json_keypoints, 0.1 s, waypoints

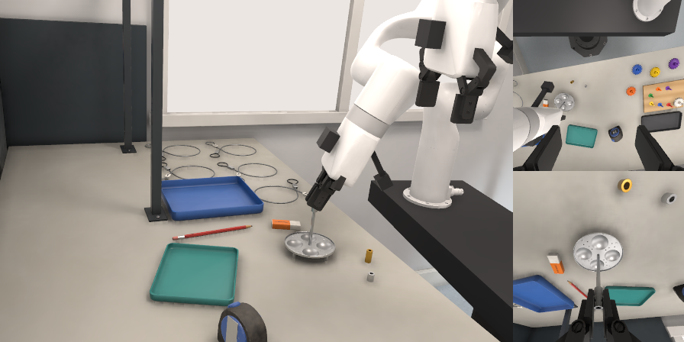R 477 -42 121, 42 -5 -90, 14 99 1, 11. L 370 128 336, 0 0 -100, 0 100 0, 89. Camera 789 765 474, -21 -91 -35, -98 20 8
{"right": {"points": [426.6, -36.1, 229.5, 475.2, -57.7, 120.8, 479.4, -27.2, 121.0]}, "left": {"points": [370.2, 127.9, 455.5, 370.2, 182.3, 335.5, 370.1, 73.3, 335.5]}}

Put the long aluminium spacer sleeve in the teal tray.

{"right": {"points": [427.3, -35.4, 245.7, 475.8, -52.8, 136.9, 478.7, -32.6, 136.9]}}
